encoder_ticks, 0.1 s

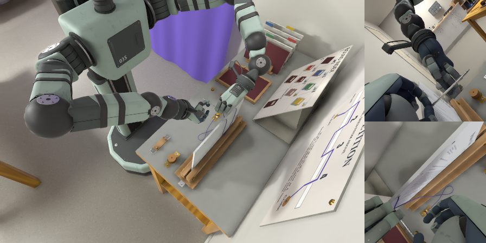R joints 115 31 58 115 20 -3 88, 473 52 996, 13 98 -15, 18 -17 -97, 11, tips 14 23 91, 14 56 92, 6 37 62, -9 34 55. L joints 109 38 60 87 14 -48 -98, 513 60 999, -7 -35 -93, 2 94 -35, 0, tips 15 -32 90, 17 -42 92, 5 -37 58, -9 -35 51. Torso joints 719. Base. Camera 678 -334 1620, -33 38 -86, 75 66 0
3358,2397,2713,3354,2273,2019,3052,11,14,23,91,14,56,92,6,37,62,-9,34,55,3293,2481,2730,3038,2203,1503,930,0,15,-32,90,17,-42,92,5,-37,58,-9,-35,51,719,0,0,2048

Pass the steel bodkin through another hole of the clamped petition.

3376,2430,2684,3357,2247,1997,2905,11,15,23,91,14,56,92,6,37,62,-9,34,55,3312,2498,2765,3048,2227,1491,1029,0,15,-35,89,16,-38,89,5,-37,58,-9,-35,51,719,0,0,2048
